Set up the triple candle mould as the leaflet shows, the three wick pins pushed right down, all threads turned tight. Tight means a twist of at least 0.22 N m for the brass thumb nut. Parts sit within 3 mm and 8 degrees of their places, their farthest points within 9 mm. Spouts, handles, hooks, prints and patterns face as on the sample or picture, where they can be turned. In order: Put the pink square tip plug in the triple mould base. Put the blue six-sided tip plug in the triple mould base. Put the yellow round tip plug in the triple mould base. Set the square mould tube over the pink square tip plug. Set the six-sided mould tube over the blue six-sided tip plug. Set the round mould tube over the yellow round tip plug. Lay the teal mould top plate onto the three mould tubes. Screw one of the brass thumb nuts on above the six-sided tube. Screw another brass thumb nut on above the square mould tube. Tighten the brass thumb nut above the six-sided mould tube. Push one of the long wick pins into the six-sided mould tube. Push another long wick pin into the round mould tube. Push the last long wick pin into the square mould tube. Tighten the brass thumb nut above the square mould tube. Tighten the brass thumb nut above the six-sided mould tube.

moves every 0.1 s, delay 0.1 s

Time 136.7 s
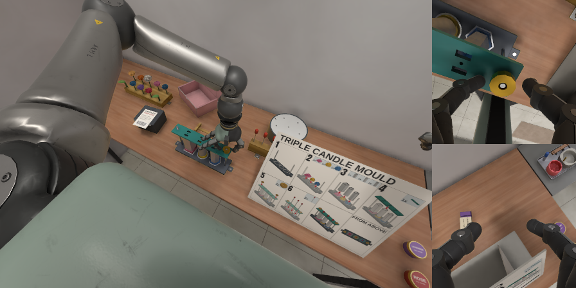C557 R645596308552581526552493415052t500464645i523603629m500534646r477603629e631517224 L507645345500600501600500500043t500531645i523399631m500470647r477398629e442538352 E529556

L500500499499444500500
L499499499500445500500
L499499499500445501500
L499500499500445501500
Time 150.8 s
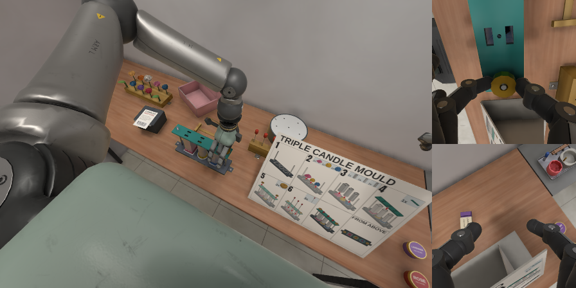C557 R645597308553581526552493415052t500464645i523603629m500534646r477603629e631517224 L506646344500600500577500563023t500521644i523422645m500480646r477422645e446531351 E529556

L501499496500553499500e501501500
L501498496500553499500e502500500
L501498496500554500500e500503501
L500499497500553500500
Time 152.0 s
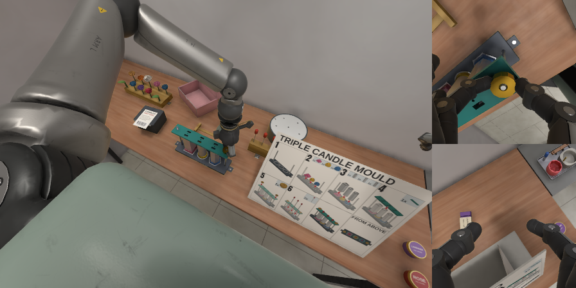C557 R645597308552581526552493415052t500464645i523603629m500534646r477603629e631517224 L507646344500600500529500404023t500521644i523422645m500480646r477422645e447529351 E529556

Lt500477490m500535482
Lt500492497m500513496
Lt500501500m500500501
Lm500500499
L499499499t500501500m500500499
hold
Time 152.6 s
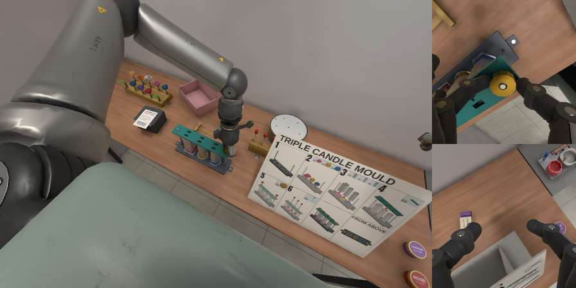C557 R645597308552581526552493415052t500464645i523603629m500534646r477603629e631517224 L507646344500600500529500404029t500523645i523422645m500476646r477422645e447529351 E529556

Lt500503500m500499500
Lt500507500i500492496m500495500r500492496
Lt500510500i500486493m500492500r500486492
Lt500507500i500486492r500486492
Li500487491m500497500r500487491
Li500488491r500489492
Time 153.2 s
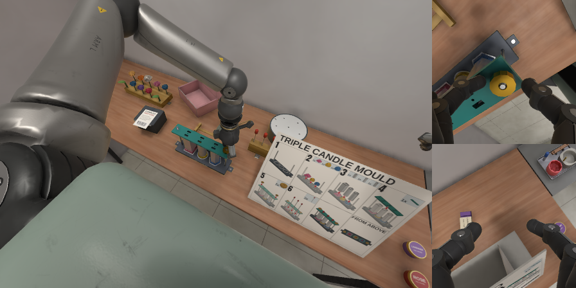C557 R645597308552581526552493415052t500464645i523603629m500534646r477603629e631517224 L507646344500600500529500404044t500531645i523409638m500470646r477409638e447529351 E529556

L499499499501497500500r500491493
L499498499500481500500i500494495
L499497499500466500500r500496497
L498492500500474500500
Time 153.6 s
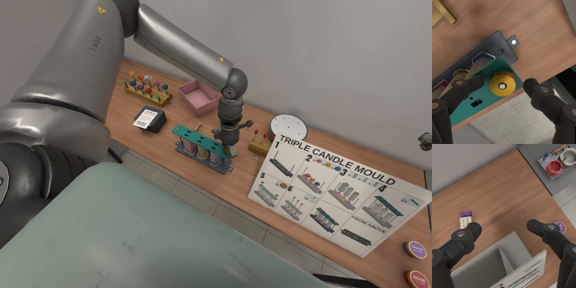C557 R645597308552581526552493415052t500464645i523603629m500534646r477603629e631517224 L507645344500600500546500411045t500532645i523399630m500469646r477399630e446531351 E529556

L499486499i500499499
L499483499
L499484499500500500500
L500490499
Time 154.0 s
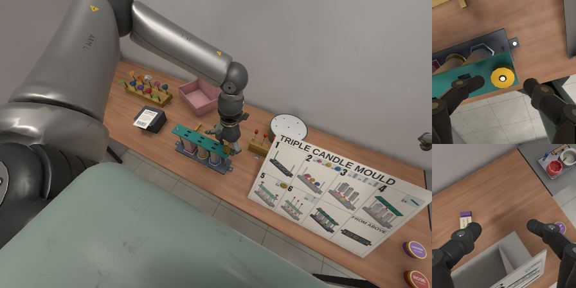C557 R645597308552581526552493415052t500464645i523603629m500534646r477603629e631517224 L507640344500600500560500420045t500532645i523398629m500469646r477397629e444528351 E529556

hold
L499499500
hold
hold
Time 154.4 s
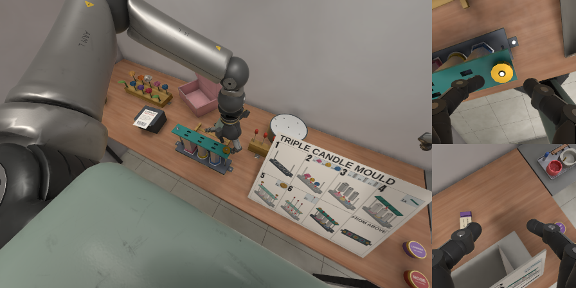C557 R645597308552581526552493415052t500464645i523603629m500534646r477603629e631517224 L507638344500600500560500420045t500532645i523398629m500469646r477397629e444527351 E529556

hold
L499498499500477500500
L499497499500454500500
L499498499500445500500
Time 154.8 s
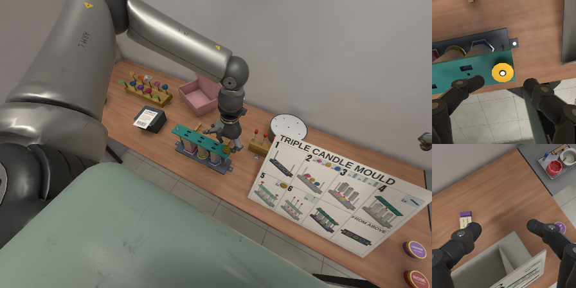C557 R645597308552581526552493415052t500464645i523603629m500534646r477603629e631517224 L507638344500600500583500444045t500532645i523398629m500469646r477397629e442529351 E529556

L498498499500444500500e498507501
L499497500500444500500
L499497499500444500500
L499498499499445500500
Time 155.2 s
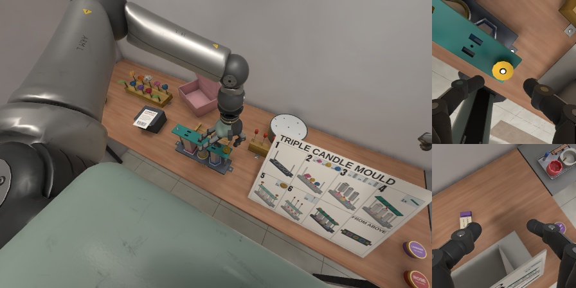C557 R645597308552581526552493415052t500464645i523603629m500534646r477603629e631517224 L507637344500600500597500524045t500532645i523398629m500469646r477397629e441532351 E529556

L499497499499445501500e500506501
L499497499500444501500
L499497500500445500500
L499498499500444500500e500500500
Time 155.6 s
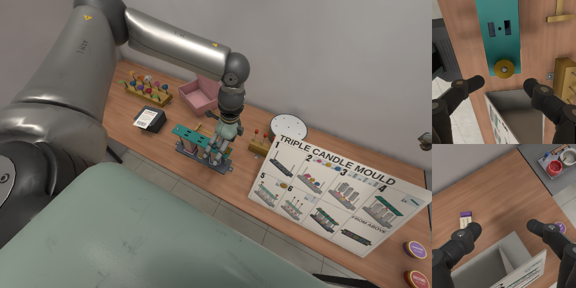C557 R645597308552581526552493415052t500464645i523603629m500534646r477603629e631517224 L507636344500600500549500587045t500532645i523398629m500469646r477397629e439535352 E529556

L499498499500444500500e505493499
L500497499500444500500
L500497499499444500500
L499497499499444500500e503497499
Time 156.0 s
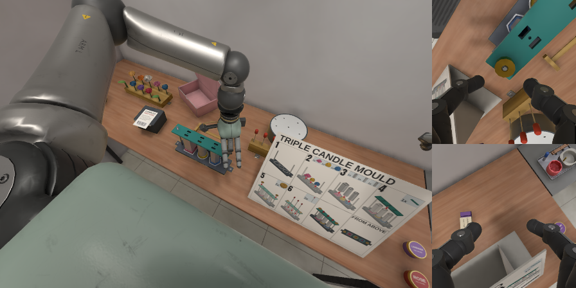C557 R645597308552581526552493415052t500464645i523603629m500534646r477603629e631517224 L507635344500600500468500595045t500532645i523398629m500469646r477397629e439535352 E529556

L499497500500448501500
L499496500500466501500e502496500
L499495499500483500500
L499492499500490500500
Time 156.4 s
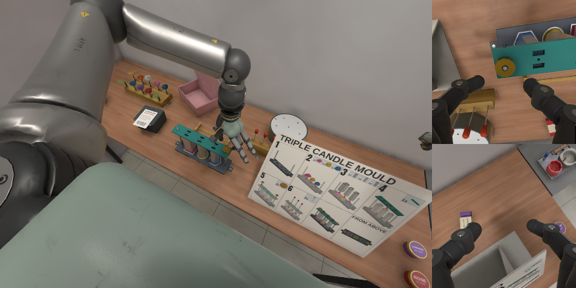C557 R645596308552581526552493415052t500464645i523603629m500534646r477603629e631517224 L507633344500600500424500566045t500532645i523398629m500470646r477397629e440532351 E529556

L499490499500489500500
L499490499500489500500e499490499
L499490499500489500500e501485498
L499491499500491500500e502488498
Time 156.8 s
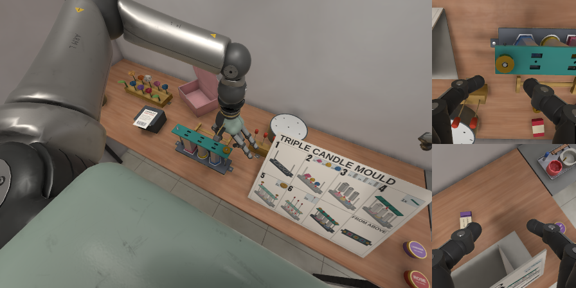C557 R645597308553581526552493415052t500464645i523603629m500534646r477603629e631517224 L507630344500600500415500552045t500532645i523398629m500470646r477397629e439529351 E529556

L499494499500494500500
L499497499
hold
hold
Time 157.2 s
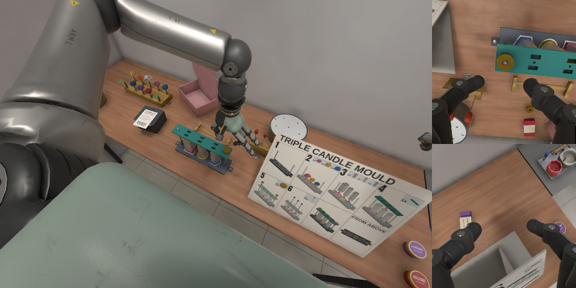C557 R645597308552581526552493415052t500464645i523603629m500534646r477603629e631517224 L507628344500600500412500547045t500532645i523398629m500470646r477397629e439527350 E529556

L492501501
L484502503
L475503506
L468504508
L465505509
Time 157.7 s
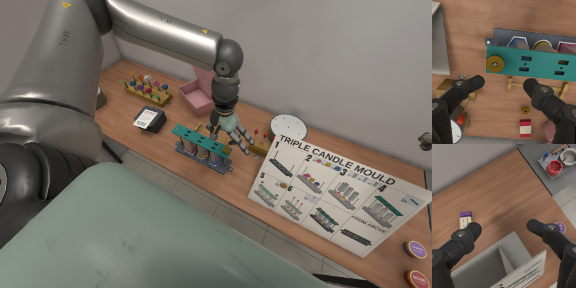C557 R645597308552581526552493415052t500464645i523603629m500534646r477603629e631517224 L499629346500600500412500547045t500532645i523398629m500470646r477397629e429529349 E529556

L467504508e471502493
L474503506
L483502504
L491501501
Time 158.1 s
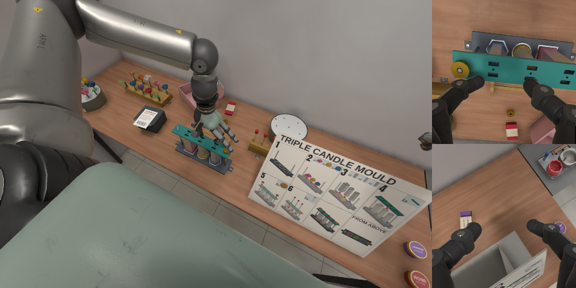C557 R645596308553581526552493415052t500464645i523603629m500534646r477603629e631517224 L487631350500600500412500547045t500532645i523398629m500470646r477397629e419530346 E529556

hold
hold
hold
B504500499
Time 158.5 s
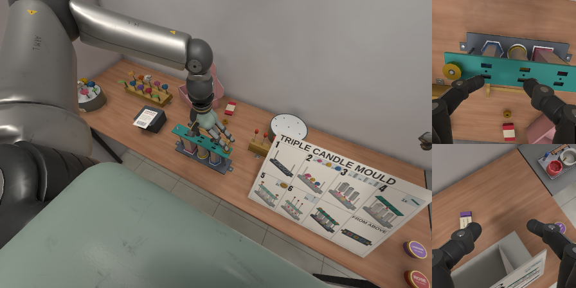C557 R645596308552581526552493415052t500464645i523603629m500534646r477603629e631517224 L486631350500600500412500548045t500532645i523398629m500470646r477397629e418530346 E529556

B513501496
B525501492
B533500490
B532500490
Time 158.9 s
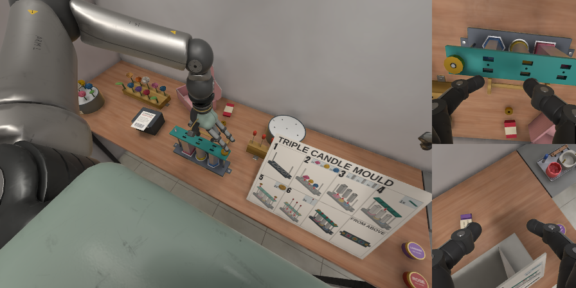C556 R646596309553581526552494415052t500464645i523603629m500534646r477603629e633517228 L487631351500600500412500548045t500532645i523398629m500470646r477397629e421530350 E529556

L501500501 B522500493
hold
hold
hold
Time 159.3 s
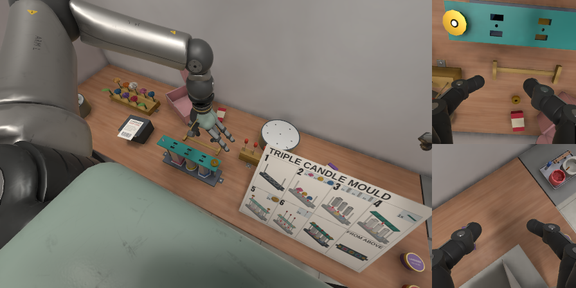C557 R644597307552581526552493415052t500464645i523603629m500534646r477603629e629516220 L485632348499600499412500547045t500532645i523398629m500470646r477397629e416530343 E529556

hold
hold
hold
hold
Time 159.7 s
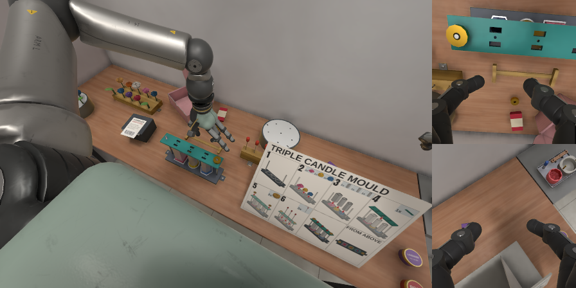C557 R645596309553581526552493415052t500464645i523603629m500534646r477603629e631517225 L486631350500600500412500548045t500532645i523398629m500470646r477397629e419530347 E529556

hold
hold
hold
L501505507500497500500
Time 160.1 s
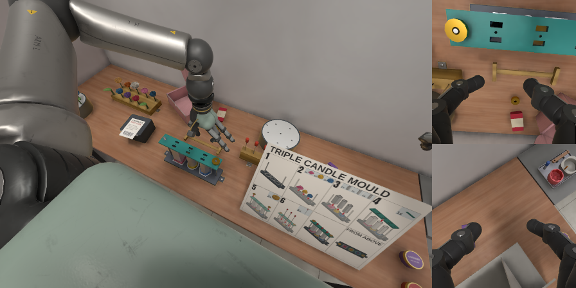C557 R645596308553581526552493415052t500464645i523603629m500534646r477603629e631517224 L486631350500600500412500547045t500532645i523398629m500470646r477397629e418530346 E529556

L504512517500494500500
L506519527500490500500
L507523533500487500500
L507526537500485500500
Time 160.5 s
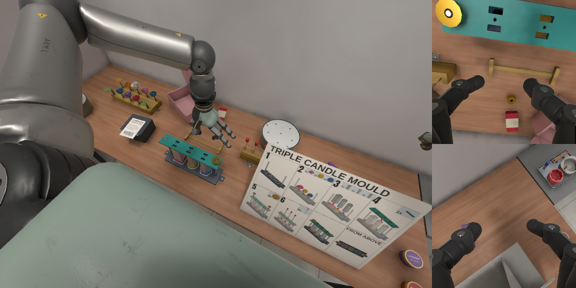C557 R645597308552581526552493415052t500464645i523603629m500534646r477603629e631517224 L488637358499600500407500537045t500532645i523398629m500470646r477397629e423534348 E529556

L508527538501485500500
L508528539501485500500e527516507
L508529540501484499500e529518506
L508528541501484499500e529521505
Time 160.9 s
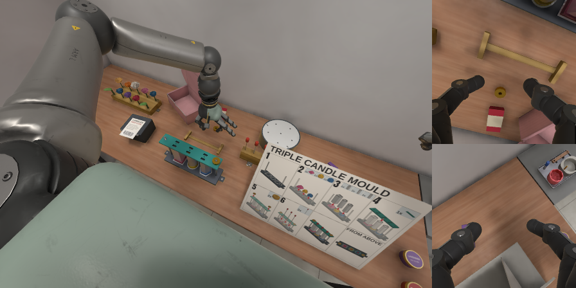C557 R645596308553581526552493415052t500464645i523603629m500534646r477603629e631516224 L492649376499600500401499515045t500532645i523398629m500470646r477397629e434541351 E529556

L508528540501485499500e532523505
L507527537500486500500
R499499499 L507523533501487500500
L505518526501489500500
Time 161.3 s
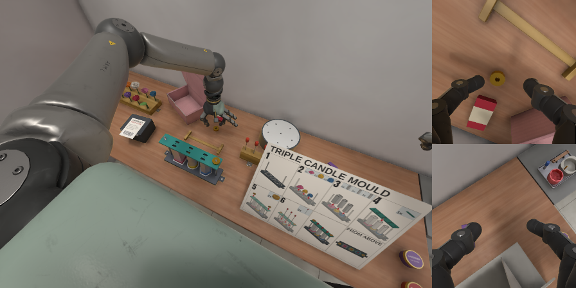C557 R645596308553581526552493415052t500464645i523603629m500534646r477603629e631517224 L495662392499600499400499493045t500532645i523398629m500470646r477397629e447551352 E529556

L503512518501492499500
L502505509
L500501502
hold
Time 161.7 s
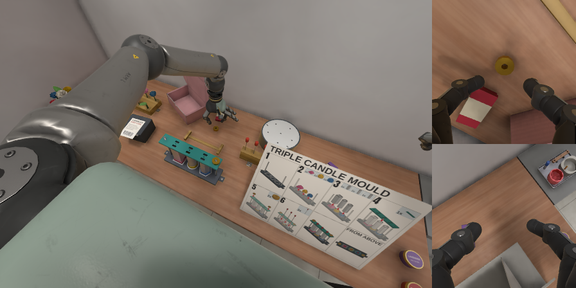C557 R645596308552581526552493415052t500464645i523603629m500534646r477603629e631517224 L497667399500600500401500484045t500532645i523398629m500470646r477397629e452555352 E529556

hold
L499507499
L498515499
L498520498500501501500
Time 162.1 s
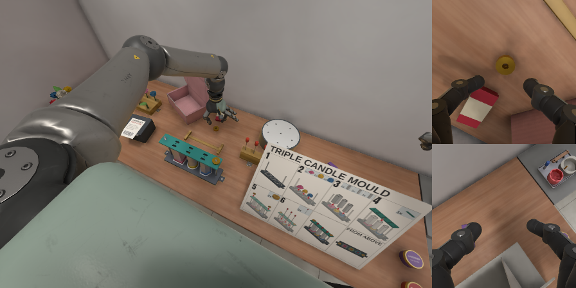C557 R645596308552581526552493415052t500464645i523603629m500534646r477603629e631517224 L497669399500600500401500484045t500532645i523398629m500470646r477397629e453558351 E529556

L498521499500502500500
L499520499
L498517498501501500500
L498509498
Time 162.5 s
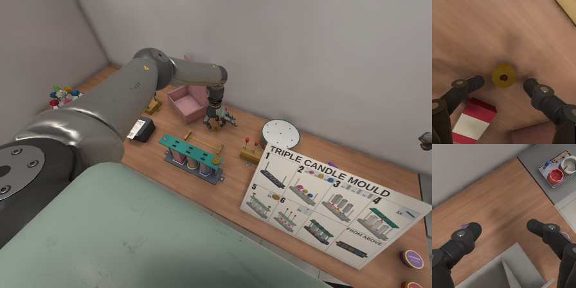C557 R645596308552581526552493415052t500464645i523603629m500534646r477603629e631517224 L497678399500600500401500486045t500532645i523398629m500470646r477397629e457564350 E529556

hold
L499499499
hold
hold
L500500498
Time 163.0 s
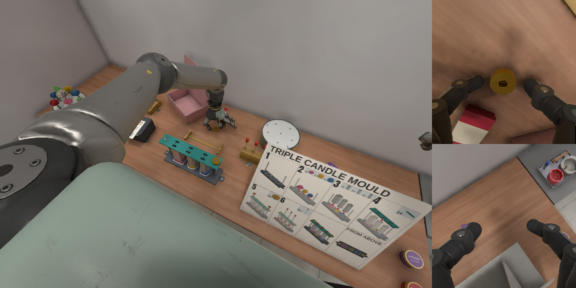C557 R645596308552581526552493415052t500464645i523603629m500534646r477603629e631517224 L496680399500600500401500486045t500532645i523398629m500470646r477397629e457564350 E529556

L501500498500501500500
hold
hold
L499499498
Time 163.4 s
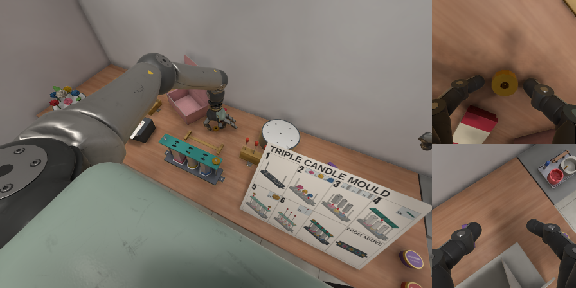C557 R645596308552581526552493415052t500464645i523603629m500534646r477603629e631517224 L497680399500600500401500487045t500532645i523398629m500470646r477397629e457565350 E529556

hold
Lt500499500m500501500
Lt500495500m500504500
hold
Lm500504500
Lt500495500m500504500
Lt500495500m500504500
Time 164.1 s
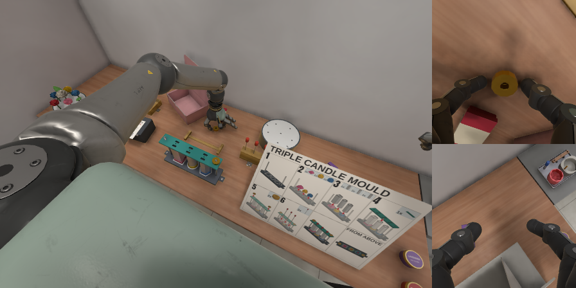C557 R645596308552581526552493415052t500464645i523603629m500534646r477603629e631517224 L497680399500600500401500487036t500528645i523398629m500474646r477397629e457565350 E529556

Lm500504500
Lt500496500m500504500
Lt500496500m500504500
Lt500499500m500502500
Lt500495498i500503502m500509497r500502502
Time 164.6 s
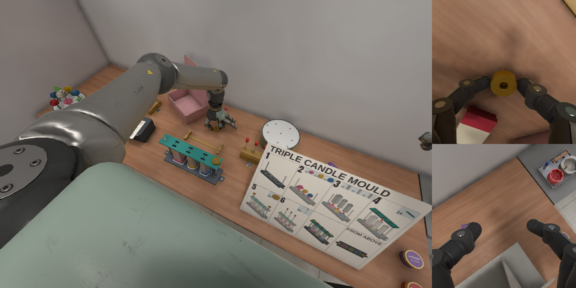C557 R645596308552581526552493415052t500464645i523603629m500534646r477603629e631517224 L497680399500600500401500487028t500523645i523398629m500477647r477397629e457565350 E529556

Lt500490497i500505504m500515495r500505505
Lt500489496i500506505m500517494r500507506
Lt500488496i500506505m500517494r500507506
Li500506505r500506505
Li500507505m500517494r500507505
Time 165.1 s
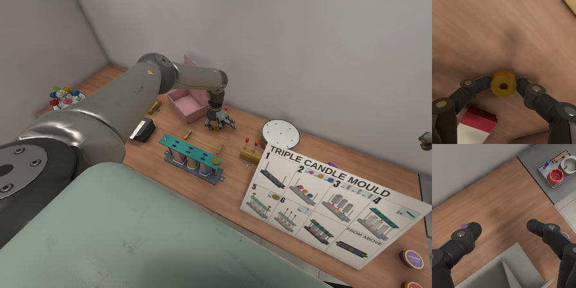C557 R645596308552581526552493415052t500464645i523603629m500534646r477603629e631517224 L497680399500600500401500487025t500522644i523405635m500479646r477404635e457565350 E529556

Li500507504
L499497499i500507504r500504503
L499488499i500507504r500504502
L499476499i500506504
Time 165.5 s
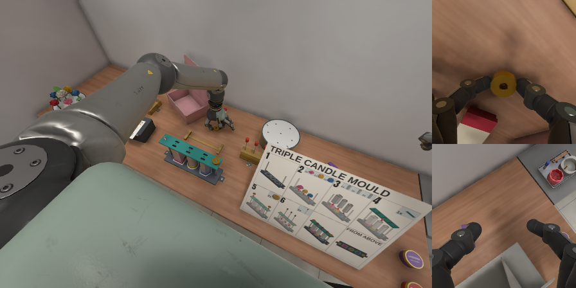C557 R645596308552581526552493415052t500464645i523603629m500534646r477603629e631517224 L497679399500600500401500487025t500522644i523413640m500479646r477410639e456563350 E529556

L499462499i500506503r500502501e492473506
L500451498i500507503r500504502
L498444497499499500500r500505503
L495444495499497500500
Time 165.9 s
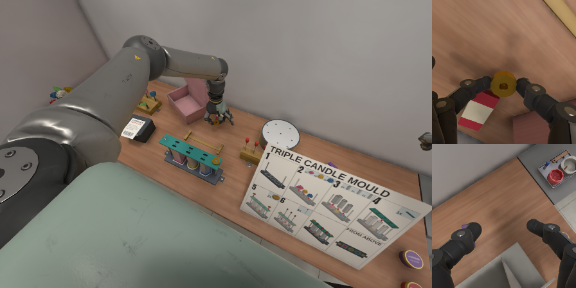C557 R645597308552581526552493415052t500464645i523603629m500534646r477603629e631517224 L497662399500600501401500487025t500522644i523420644m500479646r477415642e449550352 E529556

L488448490499492500500
L479455484500487500500
L472467479500483500500
L469478478499481500500e461488493
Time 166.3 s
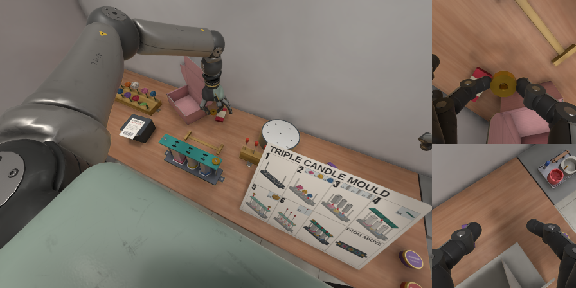C557 R645597308552581526552493415052t500464645i523603629m500534646r477603629e631517224 L490642394500600501404500473025t500522644i523422644m500479646r477418644e433540351 E529556

L470488478499481500500
L471493478500481500500
L470497477500481500500
L469499477499480500500
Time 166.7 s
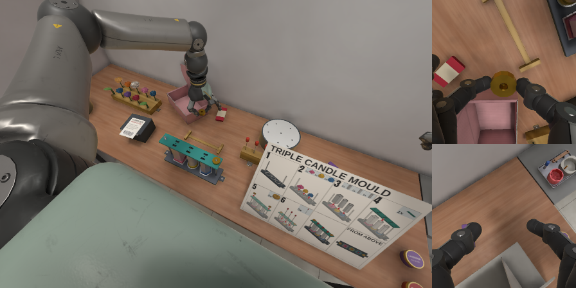C557 R645596308552581526552493415052t500464645i523603629m500534646r477603629e631516224 L478636385500600501416501446025t500522644i523422644m500479646r477418644e416538347 E529556

L469499477499481500500
L470499477500481500500
L470499477500481500500e470503484
L470500478500481500500e472501483
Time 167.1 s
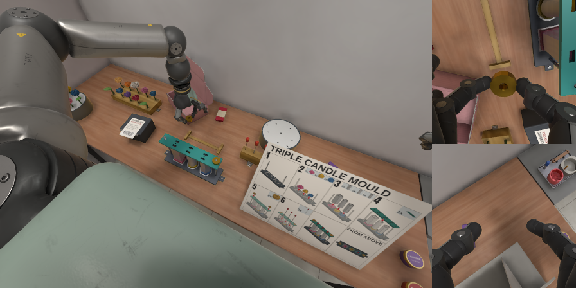C557 R645596308552581526552493415052t500464645i523603629m500534646r477603629e631516224 L465636375500600501435501424025t500522644i523422644m500479646r477418644e402540340 E529556

L470500478500480500500
L470499477499481500500
L470499478499482500500
L473499480500483500500
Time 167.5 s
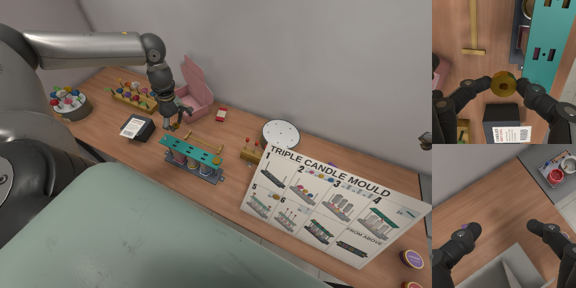C557 R645596308552581526552493415052t500464645i523603629m500534646r477603629e631517224 L452637366500600501459501409025t500522644i523422644m500479646r477418644e388543330 E529556

L480499484500487500500
L486499488500490500500
L493499493
hold
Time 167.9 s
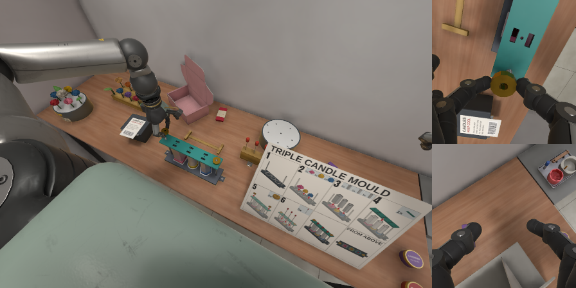C557 R645596309553581526552493415052t500464645i523603629m500534646r477603629e631517224 L444637361501600502476502403025t500522644i523422644m500479646r477418644e382544324 E529556

L500499499
hold
hold
hold
